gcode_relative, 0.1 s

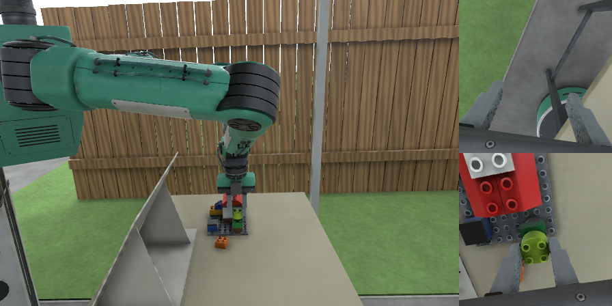R 525 -211 75, 1 0 -100, 86 -51 1, 30. L 743 224 212, -1 0 -100, -28 -96 0, 73. Base. Camera 95 -943 521, 47 84 -29, 87 -50 -4

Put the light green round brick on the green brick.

T1 G91 G1 X-1.0 Y0.1 Z-2.0 A0.0 B0.0 C0.0 S0.6
